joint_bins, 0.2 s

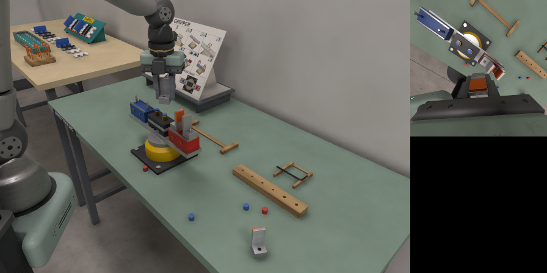R joints 35 8 -21 113 3 60 -49, 287 -337 1061, -1 -1 -100, -13 -99 1, 30. Torso joints 511. Base. Camera -528 -466 1433, 85 2 -53, 2 -100 0

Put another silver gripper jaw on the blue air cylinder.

119 131 140 124 128 130 104 1 128 128 128 128
